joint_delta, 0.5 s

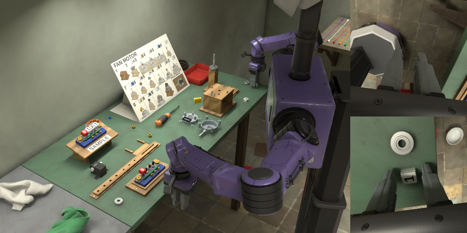R joints 85 120 67 79 78 74 -39, 148 -740 844, 1 0 -100, -43 -90 0, 40. L joints 124 71 45 127 -64 -87 -39, 398 280 941, 0 0 -100, 90 -44 0, 22. Torso joints 784. Base. Camera 256 1236 1916, 13 -82 -55, -99 -15 -1

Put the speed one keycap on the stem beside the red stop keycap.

R505495490495502494502460 B500500500
